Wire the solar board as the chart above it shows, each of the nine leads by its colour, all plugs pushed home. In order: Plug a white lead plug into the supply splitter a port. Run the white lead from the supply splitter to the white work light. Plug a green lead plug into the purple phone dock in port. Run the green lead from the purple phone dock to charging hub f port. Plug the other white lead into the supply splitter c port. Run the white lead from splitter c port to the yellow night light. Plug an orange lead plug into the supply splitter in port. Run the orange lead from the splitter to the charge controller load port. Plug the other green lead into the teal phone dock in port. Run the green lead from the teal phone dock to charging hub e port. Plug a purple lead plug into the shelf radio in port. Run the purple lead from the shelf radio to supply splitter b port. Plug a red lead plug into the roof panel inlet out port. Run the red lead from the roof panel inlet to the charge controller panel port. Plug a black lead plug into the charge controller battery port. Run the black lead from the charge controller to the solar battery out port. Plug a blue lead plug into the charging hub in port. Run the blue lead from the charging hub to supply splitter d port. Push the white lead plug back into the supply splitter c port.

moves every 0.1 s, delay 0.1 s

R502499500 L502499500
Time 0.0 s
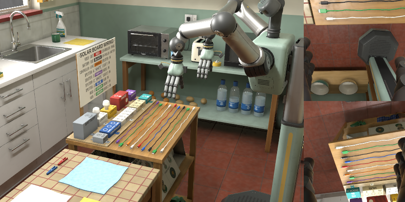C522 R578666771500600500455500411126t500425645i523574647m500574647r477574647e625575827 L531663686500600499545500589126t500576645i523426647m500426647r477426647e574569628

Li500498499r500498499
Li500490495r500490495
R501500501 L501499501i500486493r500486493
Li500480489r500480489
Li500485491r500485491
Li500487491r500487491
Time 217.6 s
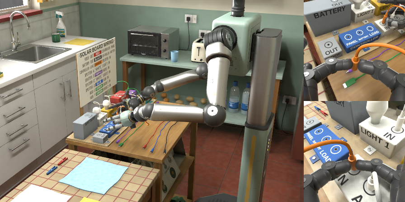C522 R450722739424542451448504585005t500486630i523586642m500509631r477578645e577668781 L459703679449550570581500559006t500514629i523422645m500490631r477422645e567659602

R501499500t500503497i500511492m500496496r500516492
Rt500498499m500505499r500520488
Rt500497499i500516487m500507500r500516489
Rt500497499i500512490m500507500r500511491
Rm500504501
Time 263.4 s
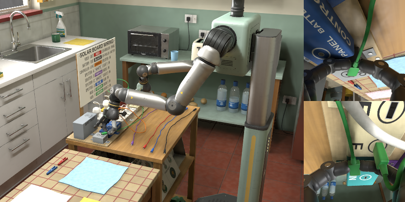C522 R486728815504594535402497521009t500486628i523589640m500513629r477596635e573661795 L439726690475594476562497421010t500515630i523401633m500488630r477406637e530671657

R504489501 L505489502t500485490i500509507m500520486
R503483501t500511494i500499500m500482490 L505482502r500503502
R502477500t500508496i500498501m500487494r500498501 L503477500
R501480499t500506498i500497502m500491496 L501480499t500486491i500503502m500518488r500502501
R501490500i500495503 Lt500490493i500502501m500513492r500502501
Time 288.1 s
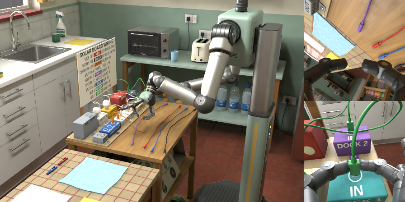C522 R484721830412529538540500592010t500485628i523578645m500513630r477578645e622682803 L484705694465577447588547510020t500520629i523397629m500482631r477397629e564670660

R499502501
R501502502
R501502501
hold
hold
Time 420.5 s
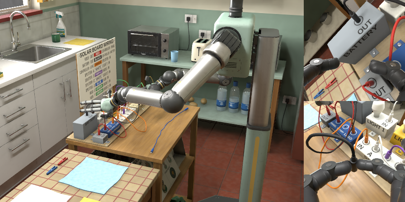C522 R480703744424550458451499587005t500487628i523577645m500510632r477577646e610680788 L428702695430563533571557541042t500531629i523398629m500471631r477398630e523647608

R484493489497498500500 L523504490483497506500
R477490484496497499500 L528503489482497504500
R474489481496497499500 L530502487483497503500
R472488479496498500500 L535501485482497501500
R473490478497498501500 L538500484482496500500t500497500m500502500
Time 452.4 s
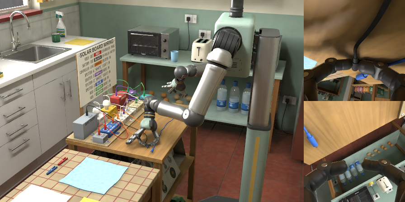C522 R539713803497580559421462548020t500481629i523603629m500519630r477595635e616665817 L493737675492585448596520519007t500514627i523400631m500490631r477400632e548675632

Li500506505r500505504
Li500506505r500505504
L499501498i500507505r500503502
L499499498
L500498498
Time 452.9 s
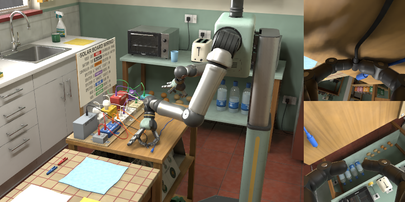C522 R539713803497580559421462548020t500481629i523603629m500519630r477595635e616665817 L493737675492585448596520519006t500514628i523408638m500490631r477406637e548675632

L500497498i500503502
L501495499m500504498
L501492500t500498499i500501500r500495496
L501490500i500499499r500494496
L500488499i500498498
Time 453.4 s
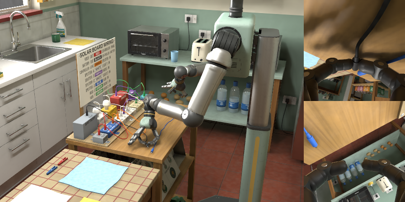C522 R539713803497580559421462548020t500481629i523603629m500519630r477595635e616665817 L493734674492585448596521519006t500515629i523413640m500491631r477411640e548675631

L500486499e501501501
L501489499e507504503
L501494499
L501498500i500499499r500498498
hold
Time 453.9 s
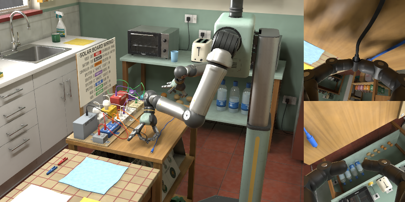C522 R539713803498580559421462548020t500481629i523603629m500519630r477595635e616665817 L493730674492585448596521519006t500515629i523411639m500491631r477406637e549676631

hold
hold
L501499499t500496498i500500501m500506497e509505506
Lt500494497i500502502m500509495r500498499e510505507
Li500505503r500499500
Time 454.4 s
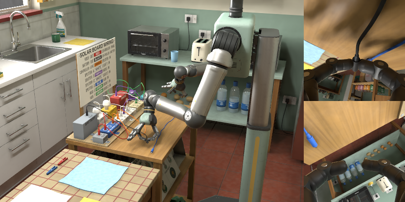C522 R538713803498580559421462548020t500481629i523603629m500519630r477595635e616665817 L493729674492585448596521519006t500515629i523409638m500491631r477409638e551676632

Li500507504m500510495r500501501
Li500507504
Li500507503r500502501
L500498500i500506503r500502501
L499494501504498503500
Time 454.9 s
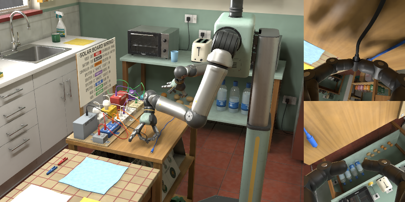C522 R539713803498580559421462548020t500481629i523603629m500519630r477595635e616665817 L493729674492585448596521519006t500515629i523418643m500491631r477410639e552677632

L496490503509496506500i500502501r500504502
L493486504512494508500
L491484506513493509500r500505503
L488482509514493510500r500505502
L486483510513493510500
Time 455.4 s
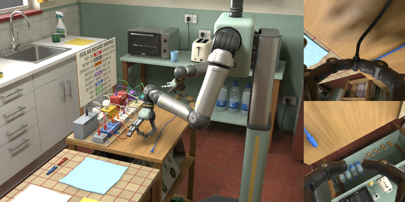C522 R539713803497580559421462548020t500481629i523603629m500519630r477595635e616665817 L489723677484592464590528532006t500515629i523422645m500491631r477415642e555677630

L483483512513492510500
L481483514513492510500r500504502
L479483515513492511500
L478483515512491511500
L476483516512490510500
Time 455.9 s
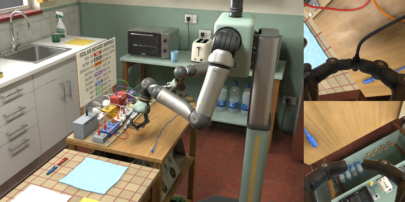C522 R539713803498580559421462548020t500481629i523603629m500519630r477595635e616665817 L478714685470594483578534553006t500515629i523422645m500491631r477422645e556678631

L475485517512490510500
L475487518511490510500
L476488517510489510500
L477489516510488511500
L477490517510488511500
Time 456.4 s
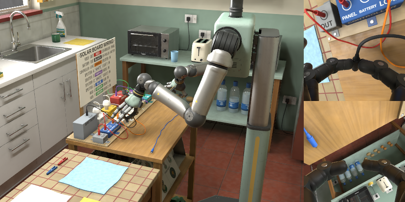C522 R539713803497580559421462548020t500481629i523603629m500519630r477595635e616665817 L463706695455589495558533574006t500515629i523422645m500491631r477422645e551677635

L478492516509488510500
L478493516509487510500
L480495514508487510500
L482496513508486509500
L484497512507486509500
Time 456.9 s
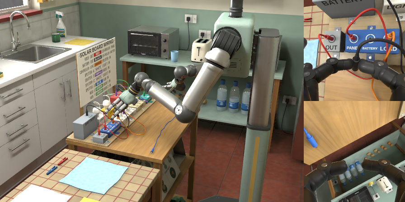C522 R539713803498580559421462548020t500481629i523603629m500519630r477595635e616665817 L451703704440580496532528590006t500515629i523422645m500491631r477422645e540672636

L485499512506486510500
L487501510506485510500
L489501508506485509500
L491502507505485508500t500493496m500511493
L493504507504485509500t500492495m500512492
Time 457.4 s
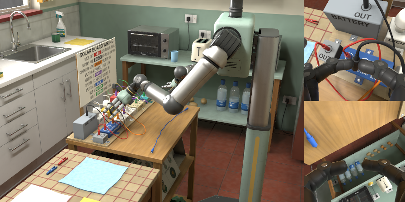C522 R539713803498580559421462548020t500481629i523603629m500519630r477595635e616665817 L443703710430570486500520598006t500515629i523422645m500491631r477422645e526664641

L494505506503485509500t500493496i500501501m500511493
L495505505503485509500t500492495m500512492
L497506504503484509500t500490494m500514490
L499507502502484509500t500491495m500514492e496492534
L499508502502484509500t500490494m500515490e500495536
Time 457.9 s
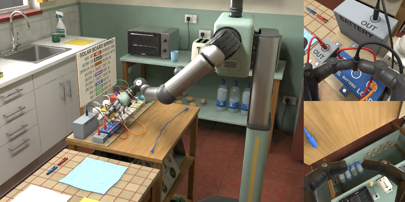C522 R539713803498580559421462548020t500481629i523603629m500519630r477595635e616665817 L439706712425560471472512595006t500515629i523423646m500491631r477422645e519657656

L500508501502484508500t500489493m500517489
L502508500502485507500t500487492m500519487
L503508500501486507500t500490495m500514492r500501500
L504507499500489506500t500493496m500510494
L503504499500492505500t500492495m500512493
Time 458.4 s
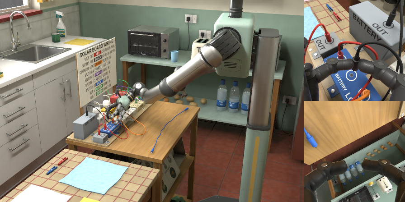C522 R539713803498580559421462548020t500481629i523603629m500519630r477595635e616665818 L439712713429549449443502582005t500514630i523423646m500491631r477423646e522656676

L502502498t500493496m500511494
Lr500499500
L501499498
hold
hold
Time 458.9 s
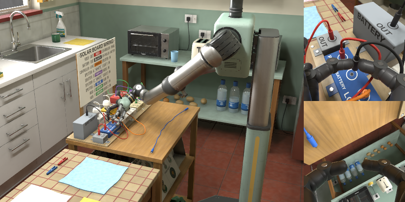C522 R539713803498580559421462548020t500481629i523603629m500519630r477595635e616665817 L440713712430547446439500579005t500514630i523423646m500491631r477423645e525656682

L501498499500499500500
L503502500498500502500t500491495m500512493
L508509500494502507500
L508511500493503507500m500513492
L503509499497502504500
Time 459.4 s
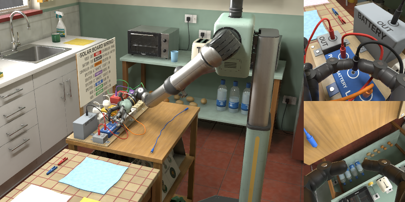C522 R539713803498581559421462548020t500481629i523603629m500519630r477595635e616665817 L442716713427539444440501580005t500514630i523423646m500491632r477422645e528656685

L500507497
hold
L500500499
L501499499
hold
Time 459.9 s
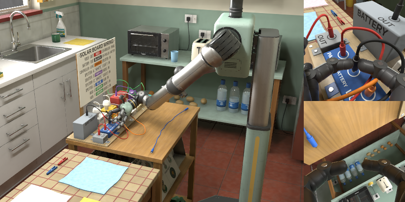C522 R539713803498580559421462548020t500481629i523603629m500519630r477595635e616665817 L441718713426537444441501580005t500514630i523423646m500491632r477423645e531657688

hold
hold
L500502497
L499504496499500499500
L500503497
L500502498
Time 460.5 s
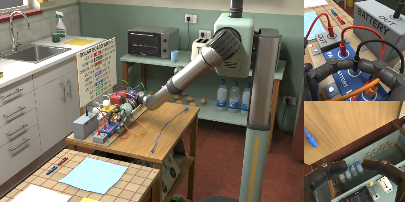C522 R539713803498581559421462548020t500481629i523603629m500519630r477595635e616665817 L441719712426537444440502580005t500514630i523423646m500491632r477423645e531658688

L501502499
L501502499
L501502498
L501501498t500490494i500499499m500515491
Lt500488493m500517489
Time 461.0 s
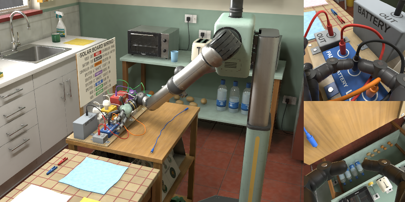C522 R539713803497580559421462548020t500481629i523603629m500519630r477595635e616665817 L441720712426537444441502580005t500514630i523423646m500491632r477422645e532657689

Lt500487492m500519487
Lt500485490m500522484
L501501498500500502500t500483489m500524482
L502501498500500504500
Lt500483488
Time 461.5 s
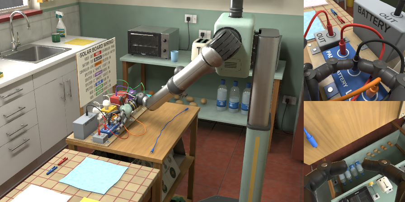C522 R539713803497580559421462548020t500481629i523603629m500519630r477595635e616665817 L441721712425536444441502580005t500514630i523422645m500491631r477423645e532657690

L502503498m500525481
L501504498
L501505498
hold
hold
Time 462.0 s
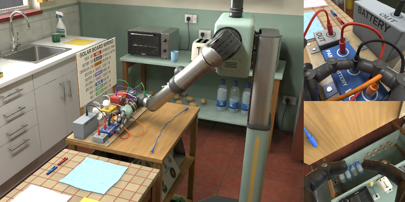C522 R539713803497580559421462548020t500481629i523603629m500519630r477595635e616665817 L441721712424534444440500580005t500514630i523422645m500491631r477423645e534657691

hold
hold
L501501498
hold
Lt500484489m500524483
L501500498t500485490m500522485
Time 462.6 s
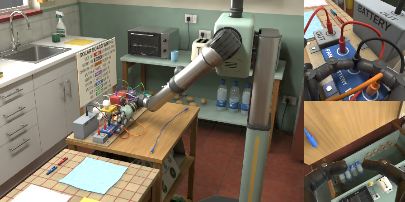C522 R539713803497581559421462548020t500481629i523603629m500519630r477595635e616665817 L441722712425534444440500580005t500514630i523422645m500491631r477423645e534657692

L501499498t500486491m500521486
Lt500490493i500494497m500515490r500493497
Lt500497496i500486492m500503496r500486492
Lt500502499i500481489m500495499r500478485
Lt500503499i500485490m500493500r500483488
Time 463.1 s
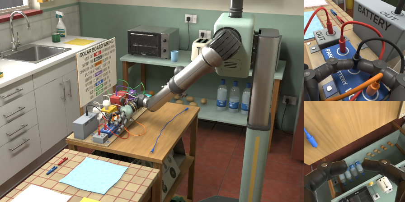C522 R539713803497581559421462548020t500481629i523603629m500519630r477595635e616665817 L441722712425535444441500580006t500514630i523414641m500491631r477414641e534657691

Lt500503499i500489492m500493500r500488491
Lt500503499i500492494m500496500
Lt500501500m500499500r500497497
L501498499
L500494499
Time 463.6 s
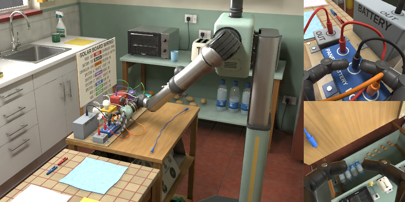C522 R539713803497581559421462548020t500481629i523603629m500519630r477595635e616665817 L441722712425534444441500580015t500517629i523397629m500485630r477399630e534658691

L499490498
L498492495
L497495494r500500501
hold
L500498498r500500501
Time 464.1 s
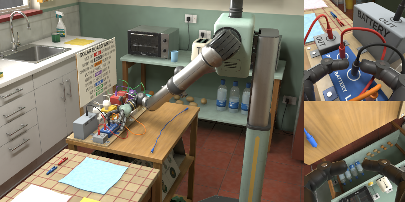C522 R539713803498580559421462548020t500481629i523603629m500519630r477595635e616665817 L439719711425534444441500580015t500517629i523397629m500485631r477397629e532657689

hold
hold
Lr500499499
hold
L501499497
hold
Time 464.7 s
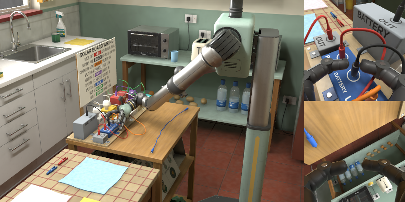C522 R539713803498581559421462548020t500481629i523603629m500519630r477595635e616665817 L439719711425534444441500580015t500517629i523397629m500485631r477399631e532657689

hold
L502498498
hold
hold
L501499499
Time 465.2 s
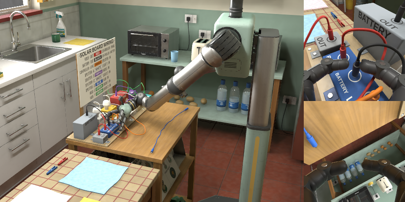C522 R539713803497581559421462548020t500481629i523603629m500519630r477595635e616665817 L439719711425534444440500580015t500517629i523397629m500485631r477399631e532658689

L500499499
L497499497
L495499496
L497499496
hold
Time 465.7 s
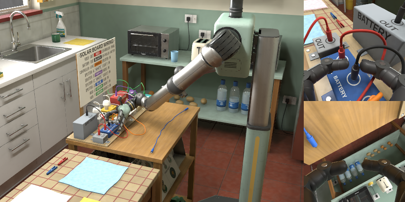C522 R539713803497581559421462548020t500481629i523603629m500519630r477595635e616665817 L438719710425534444440501580015t500517629i523397629m500485631r477399631e532657689

hold
Lt500498500m500502500
Lt500495500m500505500
hold
Lt500495500m500505500
Lt500496500m500505500
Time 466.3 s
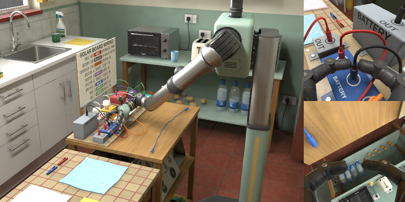C522 R539713803497581559421462548020t500481629i523603629m500519630r477595635e616665817 L438719710425534444441500580007t500513629i523397629m500489631r477399631e532657689

Lt500500499m500502499
Lt500497497i500503503m500507496r500501500
Lt500494495i500506505m500511493r500504503
Lt500492496i500506505m500512493r500507505
L503500499i500506505r500506505
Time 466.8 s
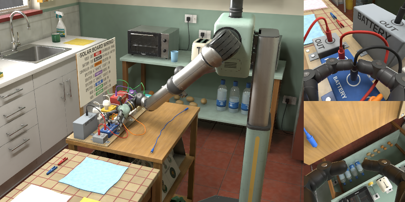C522 R539713803497581559421462548020t500481629i523603629m500519630r477595635e616665817 L438719710425534444441500580002t500512628i523401632m500492630r477404635e532657689

L505501500t500493496i500506505m500511493r500504503
L505504500t500492496i500506505m500513493
L504506499i500507505m500513492r500501501
L503506498t500492496r500501501
hold
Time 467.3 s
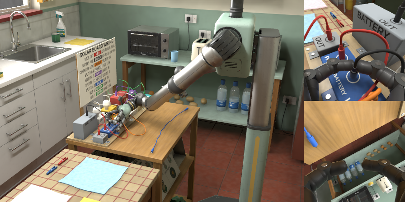C522 R539713803497580559421462548020t500481629i523603629m500519630r477595635e616665817 L439719711424534444441500580000t500511628i523409639m500493629r477410639e532657690

Li500502501
hold
Li500503501
Li500504502
Li500505503
L502502497i500506503
L502499497i500504502
